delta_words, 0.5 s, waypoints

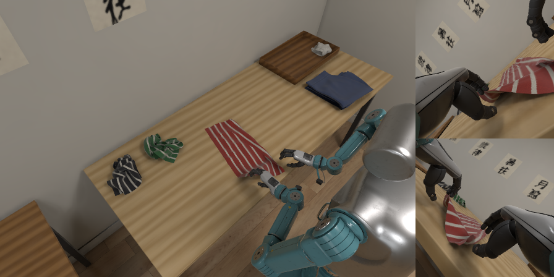R 359 1164 792, -56 77 30, -67 -63 39, 40, tips 15 20 124, 21 74 125, 4 74 125. L 209 1167 695, -45 78 44, 54 63 -56, 41, tips 15 -19 124, 22 -75 125, 4 -75 125. Base. Camera 1223, -1 78 63, 100 2 0

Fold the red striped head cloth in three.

R right 6 up 28 away 18 tipnear 6 cw 12 tipright 10 open 16t500492500i500508500m500508500 L left 12 up 29 away 4 tipnear 9 cw 6 tipright 8 open 15t500507500i500492500m500492500 B500500500
